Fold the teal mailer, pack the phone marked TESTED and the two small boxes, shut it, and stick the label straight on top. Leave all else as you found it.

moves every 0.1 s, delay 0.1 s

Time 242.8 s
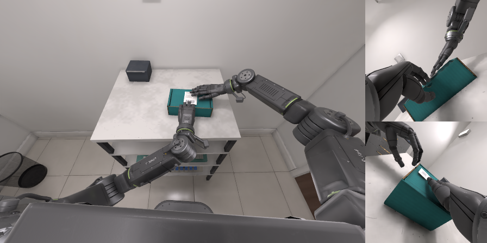C554 R529620369469595503406469516025t546587563i522620582m504630585r485622581l466603571e592574299 L509614345505568573494574433024t513479605i518442605m504442605r489442602l477440592e439623266

R500507485m501487512r503492508
R499507481
R499507478i501499501m504487512
R499508477i502499502r505492508 Lm499499501
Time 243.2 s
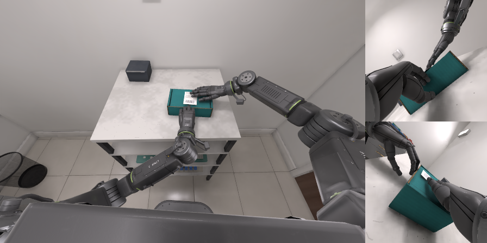C554 R529620366469595504406469517025t546587563i521620582m500629585r483621582l466603571e595574297 L509618345505569572496572431024t513479605i518442605m504443604r489442602l477440592e440624264

R498508477m505488512e512496493
R498508478i503497503m506488512
R498509480i502496504m506488512 Lm500499501
R498508483m507487513r504493507
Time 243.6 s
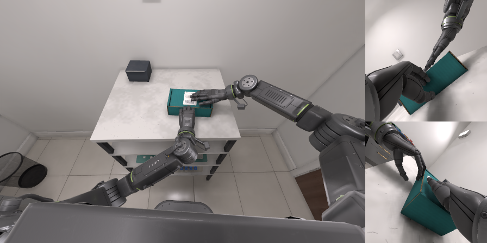C554 R529620360469595504407469517026t546587563i522621581m499629585r485621582l466603571e600574293 L509618345505569572496572431024t513479605i518442605m503443605r489442602l477440592e440624264

Ri501498502m507487512
R499508493i501499501m508488512
Rm508488511r504493507
Rm509487511 Lm500498501
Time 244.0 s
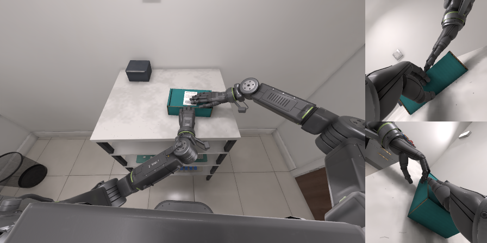C554 R528620356469595504407469517025t546587563i523619582m501629586r485621582l466603571e603573292 L509618345505569572496572431024t513479605i518442605m503443605r489442602l477440592e440624265

Ri501500500m508488511
R499506496i501500500m508487511r504493507 L499500500t500502499i500497500m500495501r500497500l500498500
R499499497i500500499 L498497493t500508500i500492501m500489501r500492500l500492500
R502489496499499495500i499500500 L497493486t500513500i500488500m500482500r500487500l501489500
R516472492499505496500m504488511 L493489481m500482499r500490500
